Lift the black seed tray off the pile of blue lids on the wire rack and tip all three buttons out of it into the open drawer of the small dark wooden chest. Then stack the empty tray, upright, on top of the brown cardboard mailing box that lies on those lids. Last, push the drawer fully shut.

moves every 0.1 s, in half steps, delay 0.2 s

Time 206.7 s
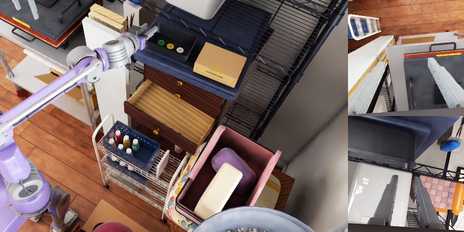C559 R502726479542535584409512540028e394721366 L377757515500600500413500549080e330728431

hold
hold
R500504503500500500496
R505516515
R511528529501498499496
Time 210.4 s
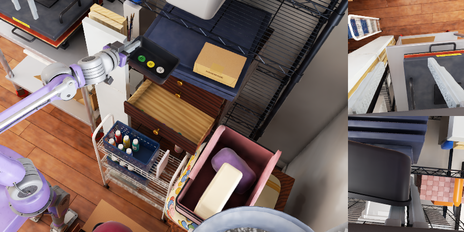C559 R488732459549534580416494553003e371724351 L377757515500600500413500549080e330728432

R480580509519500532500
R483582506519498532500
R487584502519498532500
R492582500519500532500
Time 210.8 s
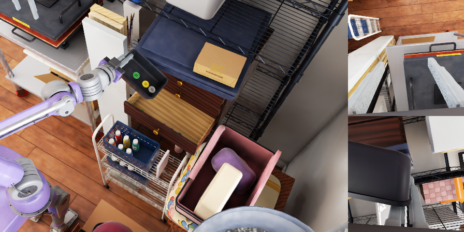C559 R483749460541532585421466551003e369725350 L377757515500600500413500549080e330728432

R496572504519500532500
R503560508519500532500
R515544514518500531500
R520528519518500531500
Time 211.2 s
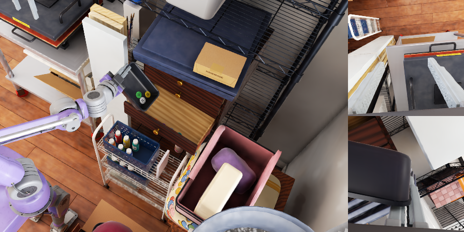C559 R481766460534527590432441544003e374723354 L377757515500600500413500549080e330728432

R525514523519500532500
R530506526521500531500
R535500527521500531500
R539498529519500532500
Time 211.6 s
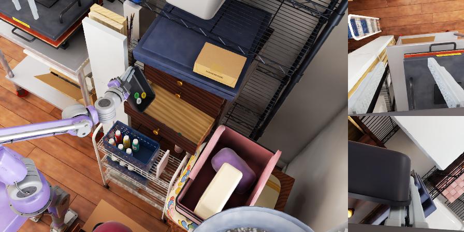C559 R486771465528521594449421533003e385721361 L377757515500600500413500549080e330728431

R540500524519500532500
R541504517521502531500
R543508505521502531500
R545510493522500532500
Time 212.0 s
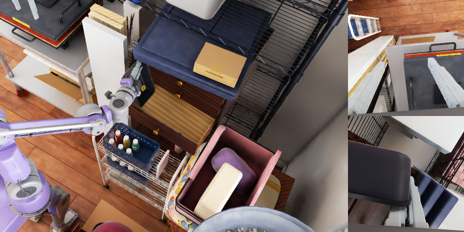C559 R494771470524513596470407520003e397722368 L377757515500600500413500549080e330728431

R546514483522500532500
R546520475521500531500
R546524472519500532500
R544524471519500532500
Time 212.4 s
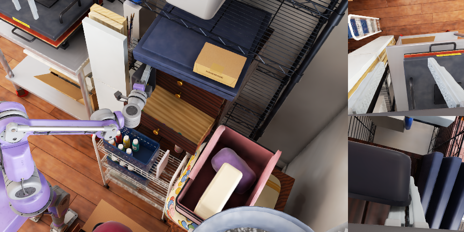C559 R504774469522503597493400504003e410724373 L377757515500600500413500549080e330728432

R544524471521502531500
R544524471521502531500
R543522472519500532500
R540518475518500528500
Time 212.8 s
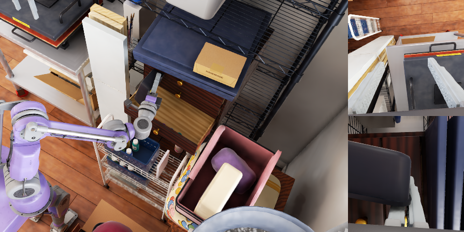C559 R514779462523493597517402489003e422728376 L377757515500600500413500549080e330728432

R525510485512500517500
R508504494
hold
hold
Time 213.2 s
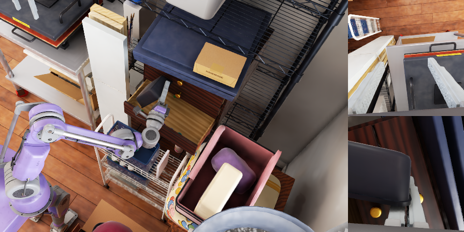C559 R521783458524487596533408479003e429732377 L377757515500600500413500549080e330728432

hold
hold
hold
hold
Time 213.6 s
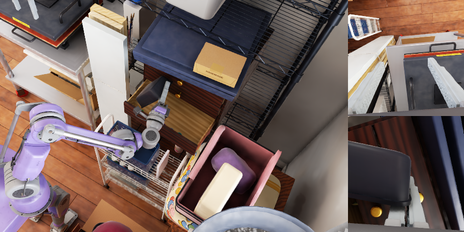C559 R521783458525487596533408479003e428732377 L377757515500600500413500549080e330728432

hold
hold
R498458496493500490500
R494422486487500479500
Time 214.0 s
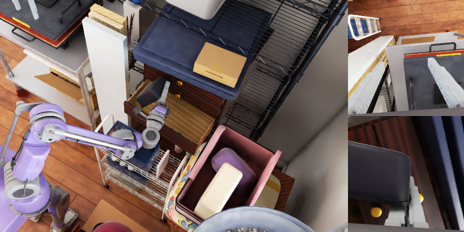C559 R521783458525487596533408479003e428732377 L377757515500600500413500549080e330728432

R482424461482500472500
R474444437481500468500
R475460430481500468500
R481468435481498468500
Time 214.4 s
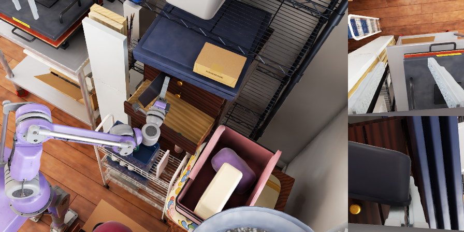C559 R518769452523494597517402490003e414725371 L377757515500600500413500549080e330728432

R490468452481498468500
R501464467482498467500
R509462481482496467500
R514460488482496467500
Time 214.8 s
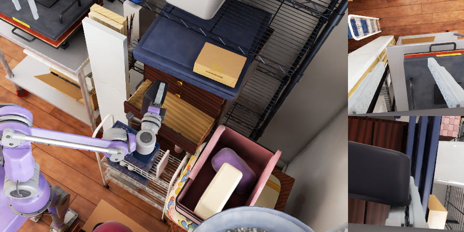C559 R515762440522503598493400505003e406723368 L377757515500600500413500549080e330728432

R515460493482496467500
R517458494482496467500
R517458494484498468500
R518460492484498468500
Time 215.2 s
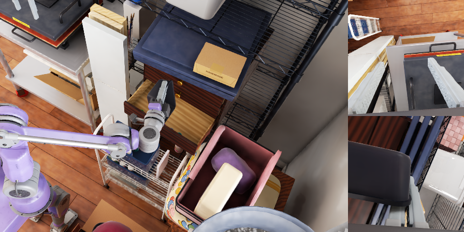C559 R518753437520511597467407517003e404723368 L377757515500600500413500549080e330728432

R518460492482498467500
R518458492482496467500
R517458494482496467500
R517458494482496467500
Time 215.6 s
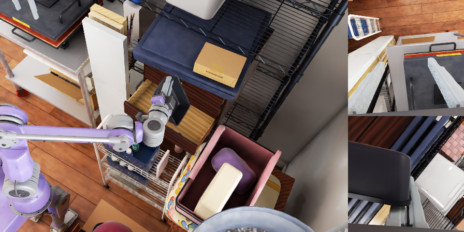C559 R522744435522519596445421528003e405723368 L377757515500600500413500549080e330728432

R518458492484498465500
R518458492484498465500
R518458492484498468500
R518458492484498468500
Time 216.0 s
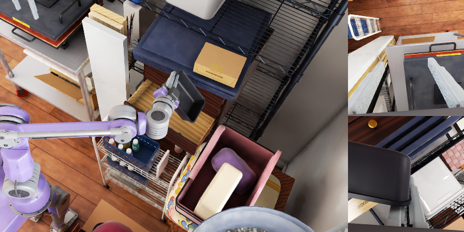C559 R526735434525525593426442536003e406723368 L377757515500600500413500549080e330728432

R520458494482496467500
R521460495482496467500
R521462501482498467500
R524464509482498467500
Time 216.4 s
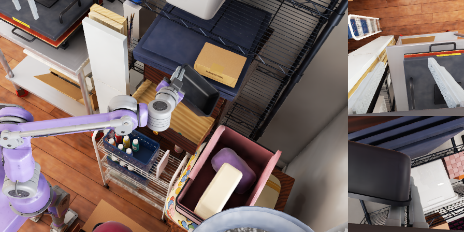C559 R530726432530531590414468539003e410724368 L377757515500600500413500549080e330728432

R530470526482498467500
R537480546484498468500
R542494572488500472500
R543506591492500479500
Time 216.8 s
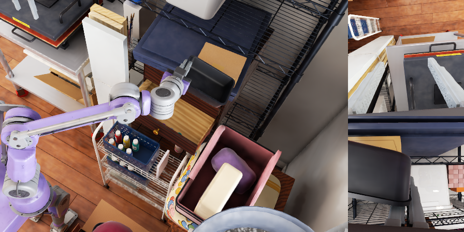C559 R536719436536535586409496540003e417726370 L377757515500600500413500549080e330728432

R544512596494500486500
R542512589497500492500
R535512574
R524508556
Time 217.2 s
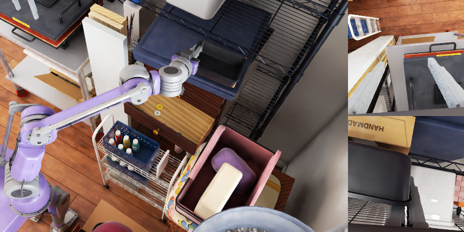C559 R545720455541535584409511539003e429731376 L377757515500600500413500549080e330728431

R512502531
R505500510
hold
R499500499
